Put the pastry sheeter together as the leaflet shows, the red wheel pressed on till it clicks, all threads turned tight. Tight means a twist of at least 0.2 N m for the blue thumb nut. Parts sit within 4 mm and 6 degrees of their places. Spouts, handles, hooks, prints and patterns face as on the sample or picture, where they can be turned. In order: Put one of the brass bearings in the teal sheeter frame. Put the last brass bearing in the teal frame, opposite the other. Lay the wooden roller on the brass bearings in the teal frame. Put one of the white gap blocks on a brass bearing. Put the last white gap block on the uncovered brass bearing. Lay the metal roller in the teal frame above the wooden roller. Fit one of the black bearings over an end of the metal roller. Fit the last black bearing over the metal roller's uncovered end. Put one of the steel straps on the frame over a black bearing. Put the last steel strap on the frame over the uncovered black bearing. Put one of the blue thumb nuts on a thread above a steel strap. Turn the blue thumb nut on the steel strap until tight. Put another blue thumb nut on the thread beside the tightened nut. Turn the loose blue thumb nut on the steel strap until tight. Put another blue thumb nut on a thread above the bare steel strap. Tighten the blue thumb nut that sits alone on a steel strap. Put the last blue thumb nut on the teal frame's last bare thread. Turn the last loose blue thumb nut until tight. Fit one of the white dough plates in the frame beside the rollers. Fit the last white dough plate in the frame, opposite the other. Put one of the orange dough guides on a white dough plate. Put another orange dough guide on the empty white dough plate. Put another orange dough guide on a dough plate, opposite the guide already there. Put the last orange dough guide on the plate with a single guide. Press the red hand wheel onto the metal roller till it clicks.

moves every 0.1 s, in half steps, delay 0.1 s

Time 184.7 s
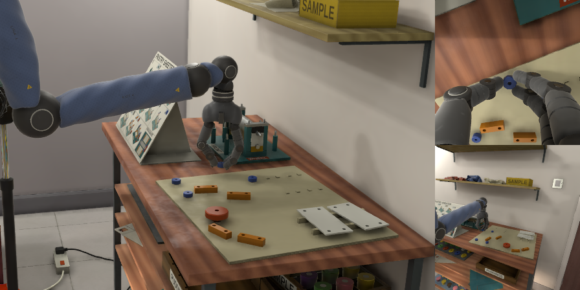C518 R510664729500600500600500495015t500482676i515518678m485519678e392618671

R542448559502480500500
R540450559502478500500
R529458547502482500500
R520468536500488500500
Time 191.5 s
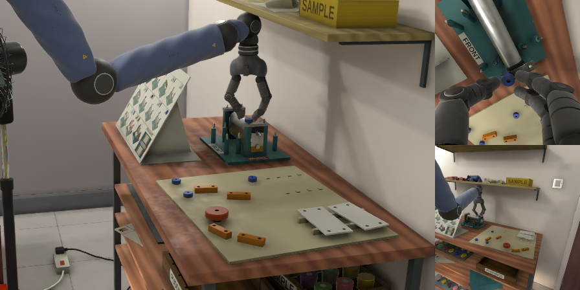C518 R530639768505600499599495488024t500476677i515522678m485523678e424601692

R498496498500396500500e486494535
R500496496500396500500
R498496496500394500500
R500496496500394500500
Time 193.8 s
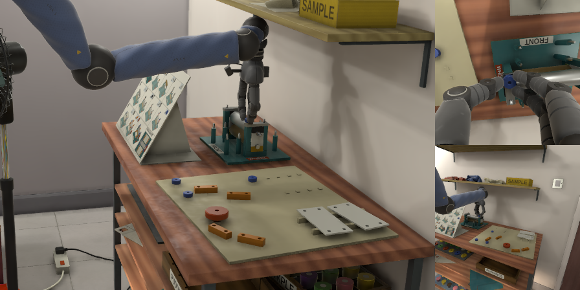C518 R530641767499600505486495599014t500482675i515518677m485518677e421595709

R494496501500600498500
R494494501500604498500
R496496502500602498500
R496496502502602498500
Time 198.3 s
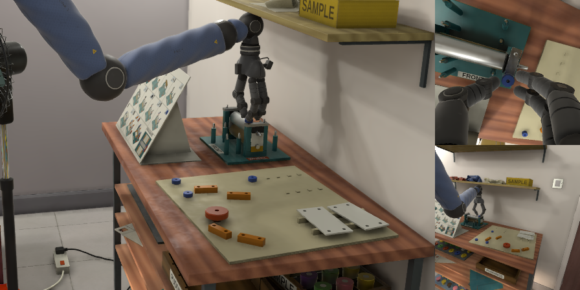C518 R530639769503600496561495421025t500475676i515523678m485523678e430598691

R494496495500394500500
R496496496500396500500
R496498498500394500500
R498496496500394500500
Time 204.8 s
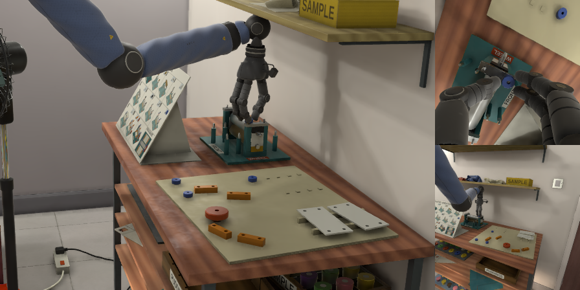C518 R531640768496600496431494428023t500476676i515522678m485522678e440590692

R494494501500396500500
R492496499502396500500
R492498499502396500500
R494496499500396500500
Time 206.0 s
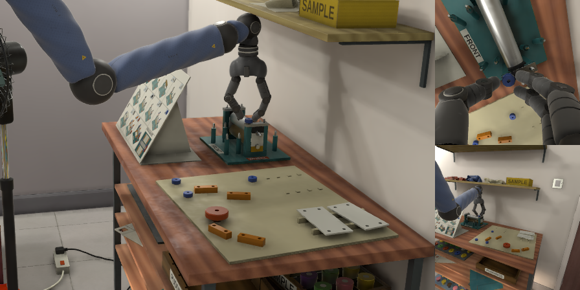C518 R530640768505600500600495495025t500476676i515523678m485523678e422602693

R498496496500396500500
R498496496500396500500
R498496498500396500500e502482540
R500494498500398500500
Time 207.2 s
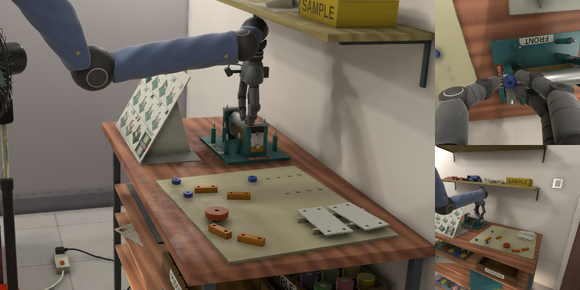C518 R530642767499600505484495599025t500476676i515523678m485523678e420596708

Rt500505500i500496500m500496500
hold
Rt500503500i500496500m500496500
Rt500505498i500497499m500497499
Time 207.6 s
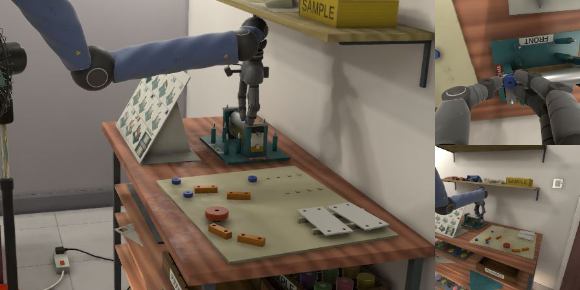C518 R530642767499600505485495599018t500480676i515520678m485520678e420596708

Rt500512495i500491497m500491497
Rt500517492i500487495m500487495
Rt500515493i500488495m500489495
R496496500500508500500t500515494i500488496m500489496
R496496502500542500500t500514495
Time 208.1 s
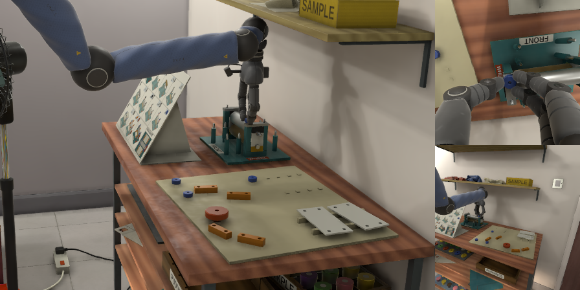C518 R530642767499600505485495599012t500483675i515518677m485517677e420596708

R494494501500580500500
R494496501500598500500
R494496501500602498500t500514494i500490496m500491497
R496496502500604498500t500512495i500491497m500492498
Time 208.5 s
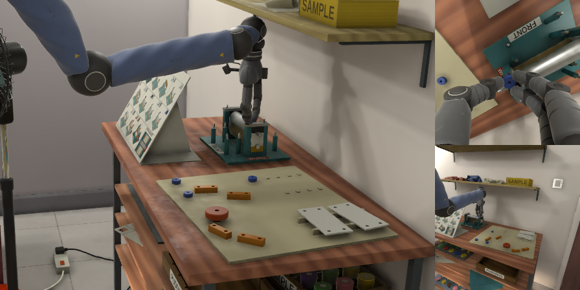C518 R530642767501600505533495594012t500483676i515517677m485516677e419599703

R496496504502602498500t500511495i500492497m500493497
R496496504502602498500t500511496m500494498
R498496504500600498500t500510496i500493498
R500496504500602500500i500494498
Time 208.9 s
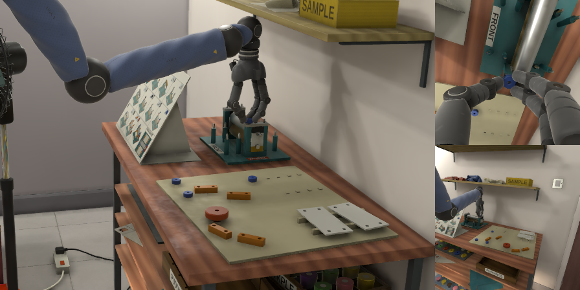C518 R529642768504600503589495545012t500482676i515517677m485516677e419602696

R500496504500602500500m500495498
R500496504500602498500t500510496
R500496502500602498500
R502496502500600498500
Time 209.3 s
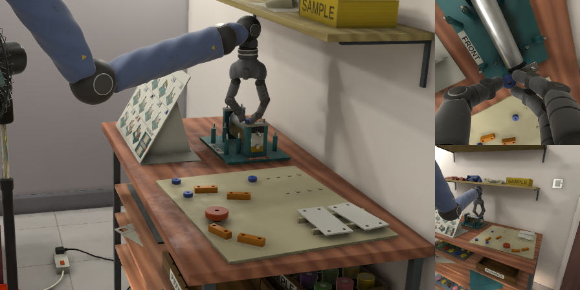C518 R529642769505600498596495471013t500482676i515517677m485517677e424601692

R502496502500600500500
R502496500500602500500
R502496500500602500500
R502496498500602498500e527480513
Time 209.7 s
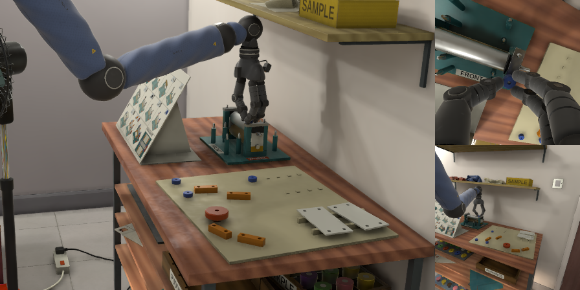C518 R530642769502600496550495413013t500482676i515517677m485517677e430598691

R502496498500602498500
R502496496500602500500
R502498496500602502500
R502498496500602500500
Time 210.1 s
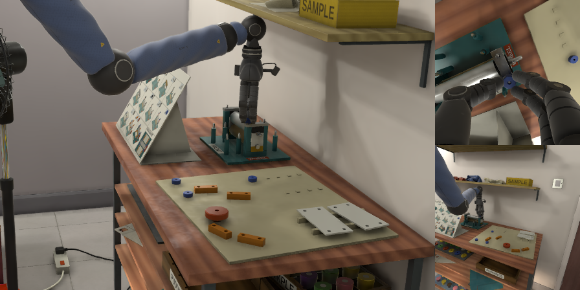C518 R530642769499600495476495403013t500482676i515517677m485517677e435594692

R501496494498594500500t500511496i500492497m500494498
R498496496498558500500
R498498496500522502500
hold
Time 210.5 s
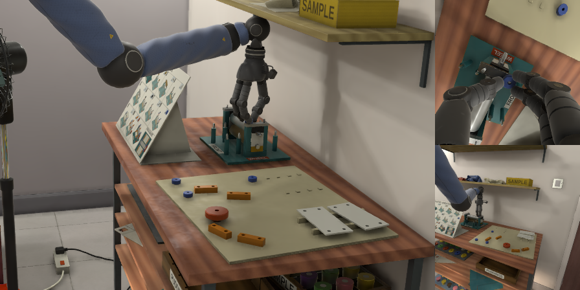C518 R531642769497600497424495436012t500482676i515517677m485517677e441590693

hold
Rt500508497i500495498m500495499
R496496498t500503499i500498499m500498499
Rt500499500i500501500m500501500
Rt500498500i500502500m500502500
R498496498t500497500i500503500m500504500
Ri500503500
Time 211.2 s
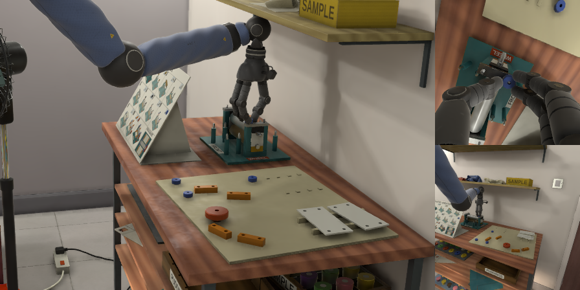C518 R531642769496600497422495437016t500480676i515518677m485518677e441589693

Ri500502500
hold
R496494498500498498500t500499500
R496488500500484498500t500498500i500501500m500501500
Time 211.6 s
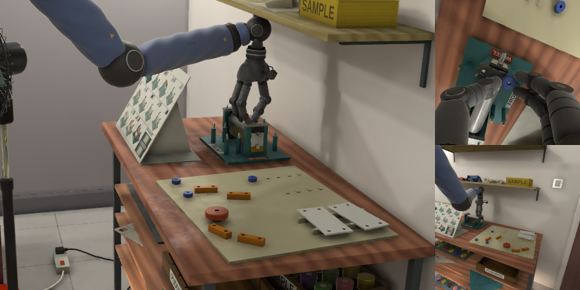C518 R531642769496600497423495437021t500478676i515521677m485521677e441589693

R496484500500466500500i500502501m500502501
R496486500500436500500
R496492500500410500500
R496494502500398500500
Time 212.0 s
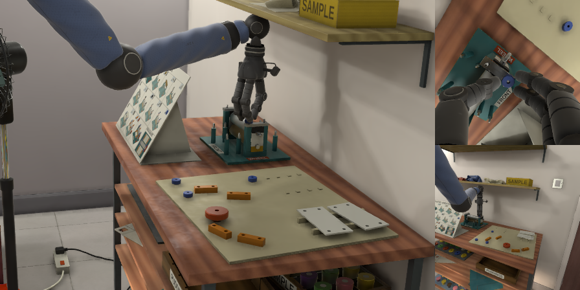C518 R531640769497600495449495414024t500476676i515523678m485522678e440591691

R494496501500394500500
R492498501500396500500t500499500
R494496499500396500500
R494496497502396500500
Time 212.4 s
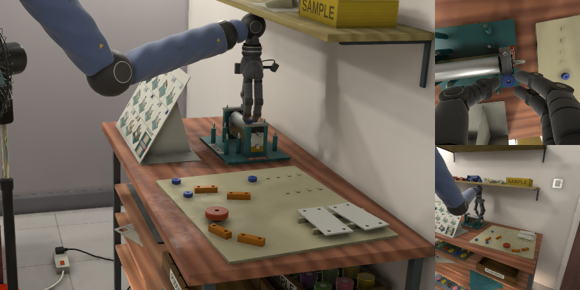C518 R530640769501600494525494403025t500476676i515523678m485523678e434595691

R494496497502396500500
R494496497500396498500
R494496497500396498500
R496496496500396500500
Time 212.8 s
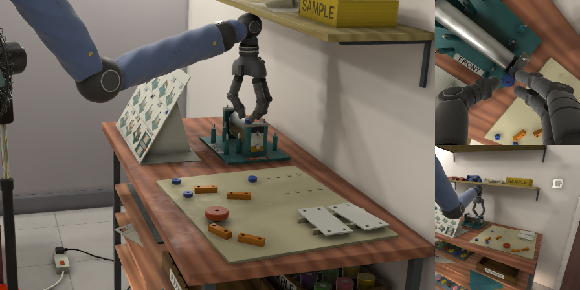C518 R530640769505600497586494449025t500475676i515523678m485523678e427599691

R496496496500396502500
R496496496500396500500
R498496496500394500500
R498496496500396500500
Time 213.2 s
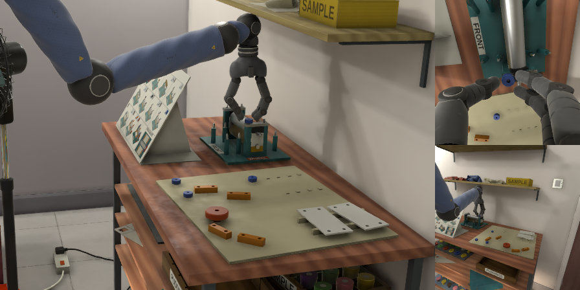C518 R530640768505600501597495524025t500475676i515523678m485523678e421602694

R498496496500396500500
R498496498500396502500e501484542
R500496496500396502500
R502494498500396500500
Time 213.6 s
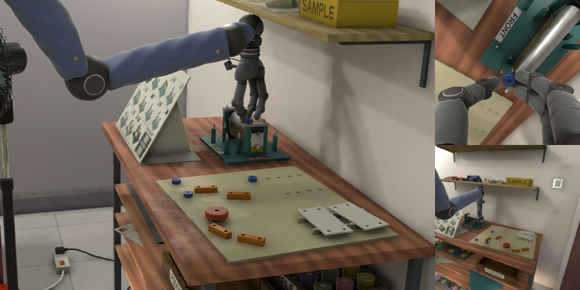C518 R530640768502600505552495585025t500475676i515523678m485523678e418601700

R500498498498400500500
R500502498498424500500
R498510500500452500500
R498506500500476500500
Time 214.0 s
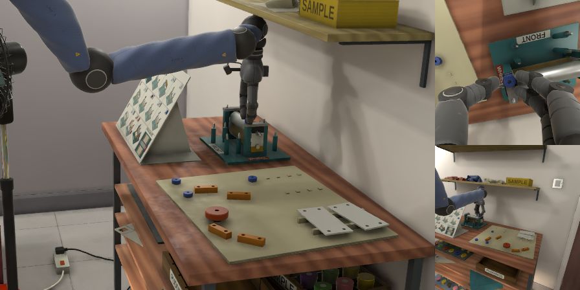C518 R530641767499600505491495599025t500475676i515523678m485523678e420597707

hold
hold
Rt500503500i500496500m500496500
Rt500504500i500495500m500495500
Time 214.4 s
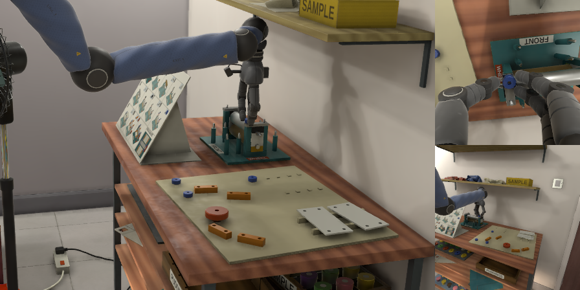C518 R530642768499600505484495599025t500475676i515523678m485523678e420597708

Ri500495500
Rt500504501i500499500m500499500
Rt500504498i500495498m500496498
Rt500512495i500490496m500490496
Rt500516492i500485494m500485494
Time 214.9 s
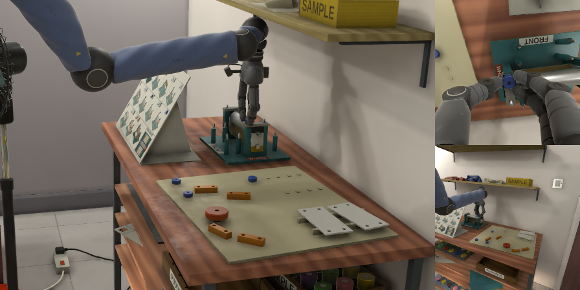C518 R530642768499600505484495599017t500480677i515519678m485520678e420597708

Rt500514494i500487495m500487495
R496494498500508500500t500515494i500486495m500487495
R496494500500542500500t500516493i500485494m500486495
R496494500500580500500
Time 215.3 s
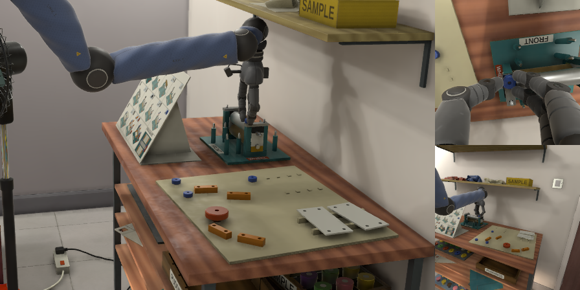C518 R530642768499600505486495599014t500481675i515518677m485518677e420597708

R494494499500598498500i500486495
R494496499500602498500
R496496502500602498500
R496496502500602498500
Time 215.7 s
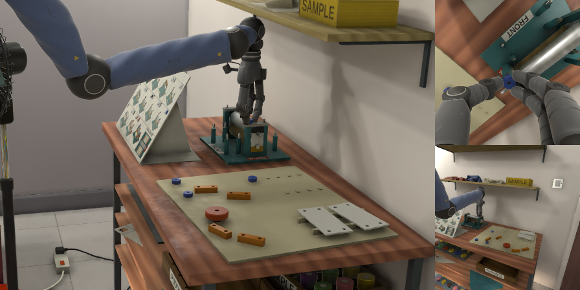C518 R530642768502600504550495586013t500481675i515517677m485516677e419601701

R496494502502602498500t500515494i500487495m500489496
R498496502502602498500
R498496504500602500500i500488495
R498496504500602500500t500515494i500488496m500490497
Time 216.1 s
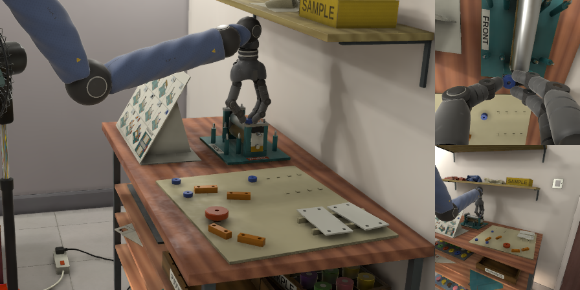C518 R530642768505600502596495528013t500481675i515517677m485516677e420602694

R500496502500600498500t500514494i500489496
R500496502500602498500
R500496502500602500500
R500496502500602500500t500513495i500490497m500491497e527480507
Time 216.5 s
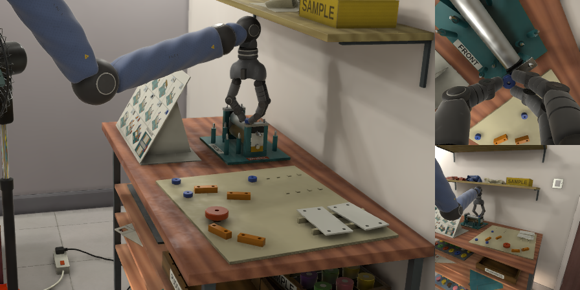C518 R530642769505600498589495454013t500481675i515516677m485516677e426601691

R502496500500602500500
R502496500500602498500i500491497m500492497
R502496500500602498500t500512495
R502496498500602500500i500492497
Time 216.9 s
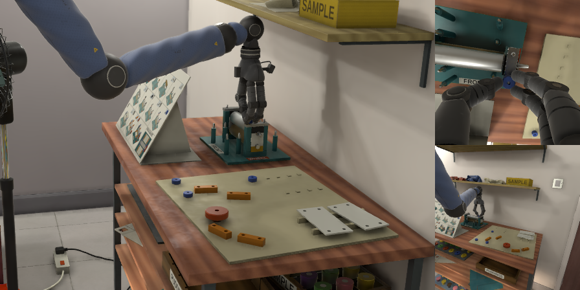C518 R530642769502600495533495406013t500481675i515516678m485516677e431597691

R500498498500602500500t500511496i500493497m500492497
R500496498500602500500
R500496498500602500500t500510496m500493497
R500498498500594500500
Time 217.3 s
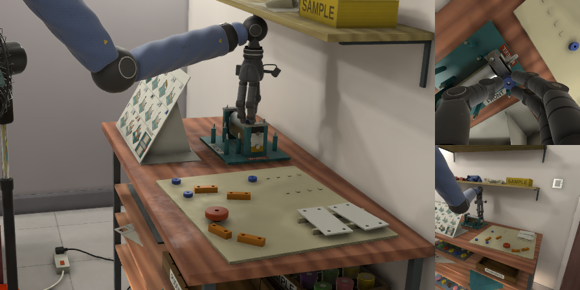C518 R531642769498600496458495409012t500481675i515515677m485517678e438592692

R498496498498560500500i500495498m500492497
R496496498498522502500i500494498m500490497
Rt500511496i500493498m500489497
R496496500500500500500i500493497m500489496
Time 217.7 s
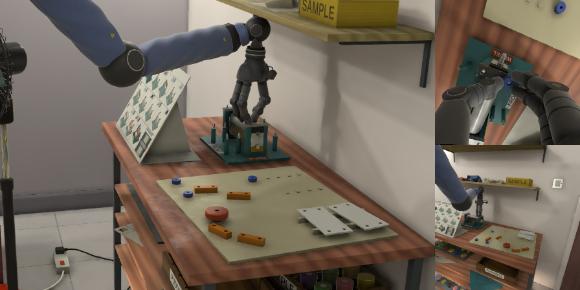C518 R531642769496600496423495437012t500482675i515515677m485518677e441589693

Rt500508497i500495498m500492497
Rt500503499i500498499m500497499
Rt500499500i500501500m500501500
Rt500498500i500502500m500502500
Rt500497500i500503500m500503500
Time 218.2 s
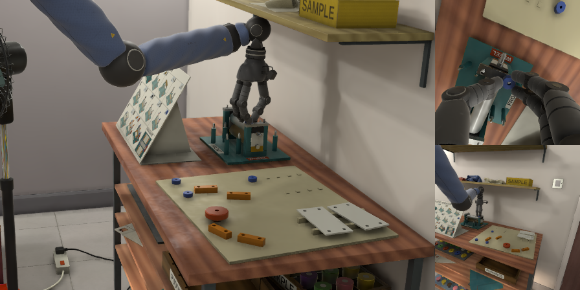C518 R531642769496600496423495437014t500480675i515516677m485519678e441589693

Ri500503500
Rm500502500
Rt500501500
R498494498500498500500i500501500
R498488498500484500500
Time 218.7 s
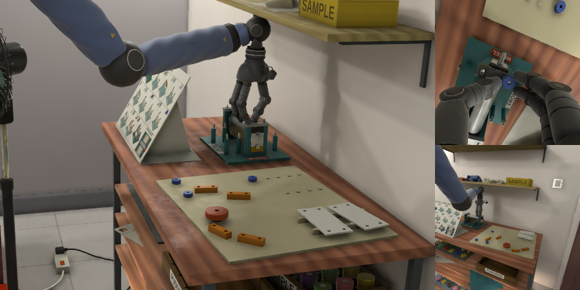C518 R531642769496600496423495437020t500478675i515519677m485521678e441589693

R498484500500466500500
R496486500500438500500t500499500i500502500m500501500
R494492501500412500500t500498500i500503500
R494494501502402500500t500497501m500501500
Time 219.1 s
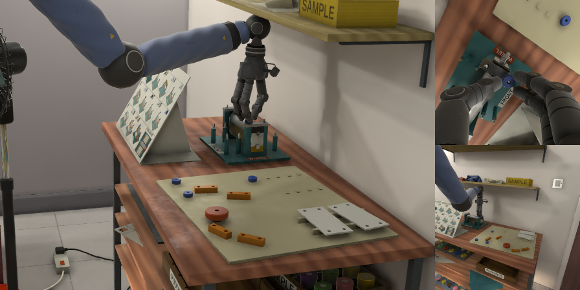C518 R531640769497600495442494419019t500479675i515520677m485521678e440590692

R494494501502400500500i500502501m500501500
R494498499500398498500
R494498497500398498500
R494496497502400500500t500499500
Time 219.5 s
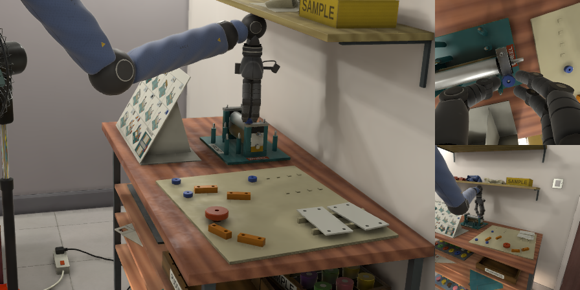C518 R530640769501600494512494401024t500476676i515523678m485523678e434595691

R494496497502400500500
R496496498500400500500
R494496497500400500500
R494496497500400500500
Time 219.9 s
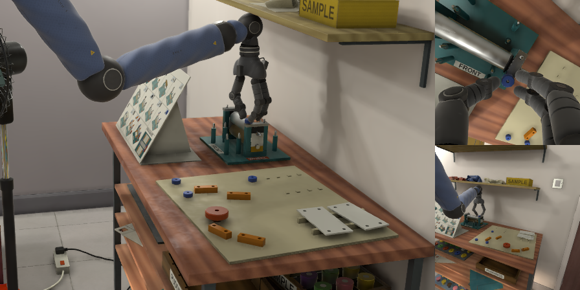C518 R530640769504600497577495437025t500476676i515523678m485523678e428599691

R496498498500402500500
R496504502500426500500
R498510504500452500500
R498508504500476500500
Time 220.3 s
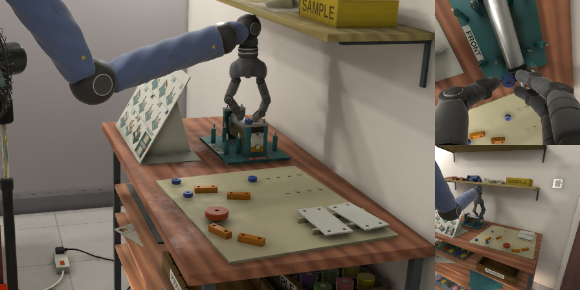C518 R530641769505600500600495499025t500476676i515523678m485523678e422602693

hold
hold
Rt500503500i500495500m500496500
Rt500504500i500494500
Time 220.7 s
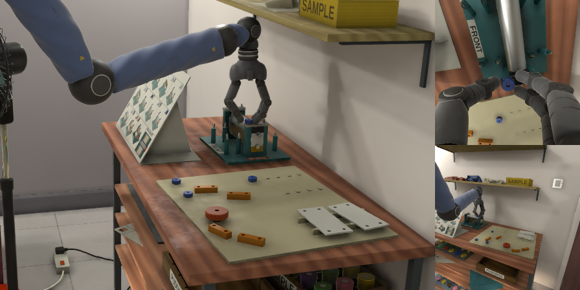C518 R530643769505600500599495510025t500476676i515523678m485523678e422602694

Rt500504500m500496500
Rt500504500i500494500m500501500
R496496500t500499500i500494500
Rt500499500i500494500
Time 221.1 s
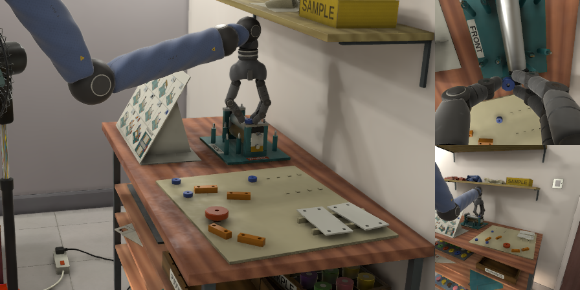C518 R530642769505600500599495509017t500479677i515516678m485522678e422602693

Ri500494500
Rt500509497i500494497m500493498
Rt500517494i500488494m500486496
Rt500521491i500485492m500483494
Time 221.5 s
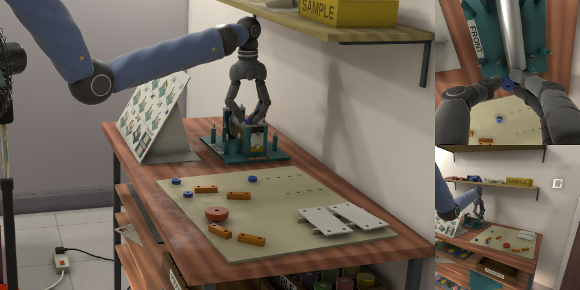C518 R530643769505600500599495509013t500481676i515512678m485521678e422602694

Ri500487494
Rt500519492i500490496m500482494
Ri500492497m500482493
hold
Rt500521490i500490496m500479492
Rt500524488i500488495m500477491
R498496498502504500500t500527486i500487493m500475489
R500496500502526498500i500487494
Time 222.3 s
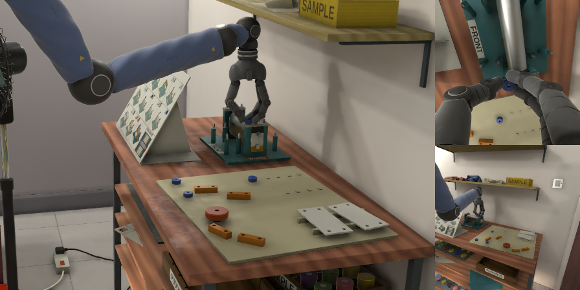C518 R529643769505600500599495509008t500483676i515506676m485521678e422602693

R500494500500548498500i500488494
R502494500500560500500i500491496
R502496500500562500500
R502496498500562500500i500493497m500474489
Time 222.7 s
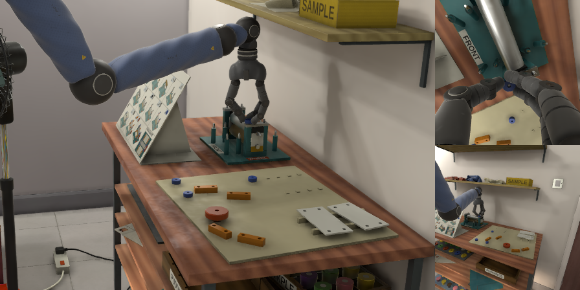C518 R530643770505600499598495481006t500483675i515503674m485521678e423601692

R502496498500564500500
R502496498500564500500i500495498
R502496498500562500500
R502496496500554500500
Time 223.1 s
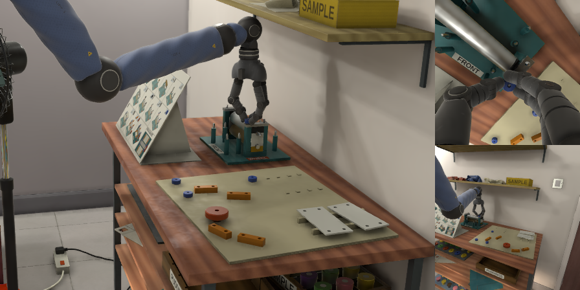C518 R530643770504600497580495440006t500483675i515502674m485521678e427599691

R500496496500542500500
R500496496500524500500i500498499m500473488
hold
Ri500500501
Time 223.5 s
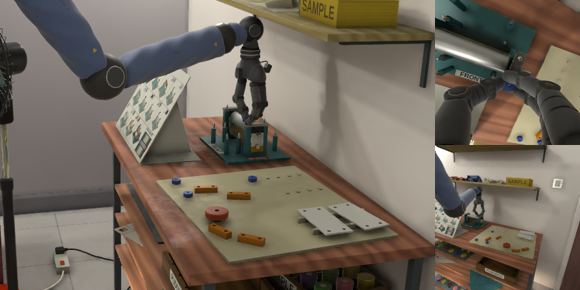C518 R531643770503600496559495419005t500483675i515501674m485521678e430598691

hold
R500496496500508500500
R500496496500532500500
R502496496500556500500
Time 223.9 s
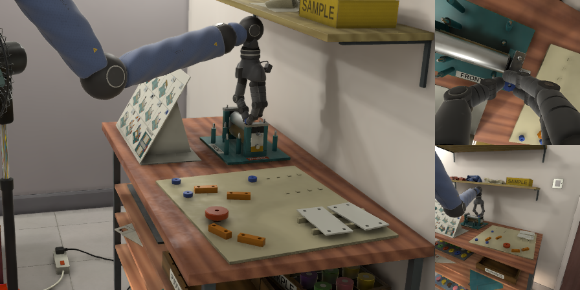C518 R531643770503600496555495417005t500483675i515501674m485521678e430598691

R503496494500558500500t500527486i500501501m500472487e515488510
R501496494500548500500
R501496494500530500500i500505503
Rt500528485i500505503m500470486
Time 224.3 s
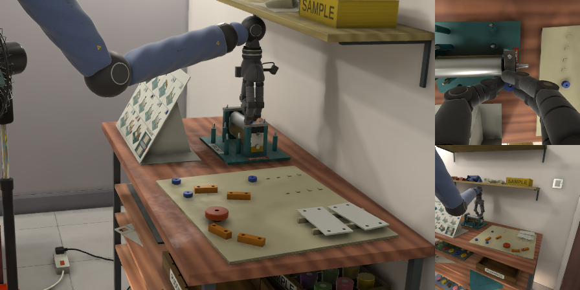C518 R531642770501600495523495403003t500484675i515498673m485521678e432596692

hold
hold
Rt500514494i500503502m500483494
Rt500499500i500500499m500499500
Rt500499500i500502500m500501500
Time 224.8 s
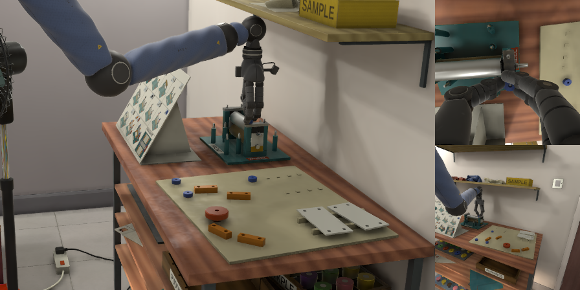C518 R531642770501600495521495402004t500484675i515498673m485522678e433596692

Rt500498500i500504501m500503500
Rt500498499i500506501m500504499
Rt500495500i500516503m500506500
Rt500493500i500524504m500503500
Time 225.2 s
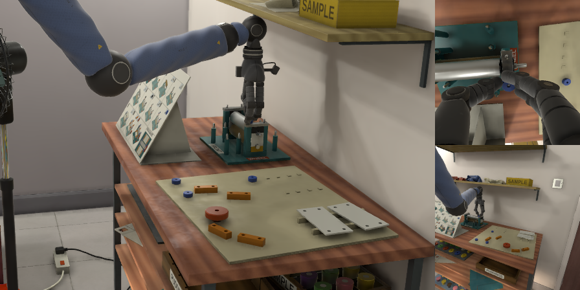C518 R531642769501600495520495402010t500479676i515499672m485525678e433596692

Rt500494501i500531506m500499500
Rt500498501i500530506m500497500
Ri500509502
Ri500498500
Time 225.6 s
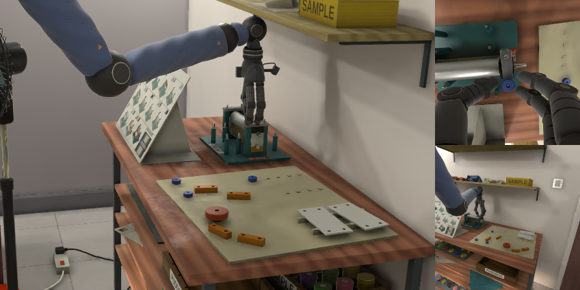C518 R531642769501600495520495402032t500474677i515530678m485525678e433596692

Ri500493500
hold
hold
hold
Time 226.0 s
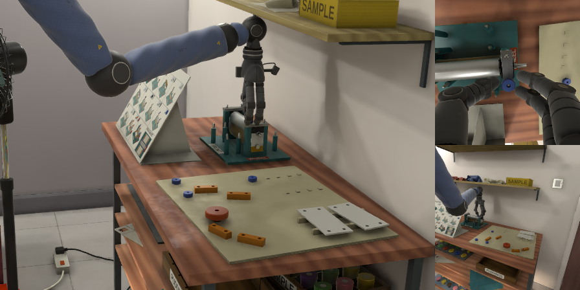C518 R531643769501600495520495402028t500474677i515525678m485524678e433596692

R496486498t500498500i500501500m500502500
R492476497
R476480495498500498500
R461492490498496496500i500501500
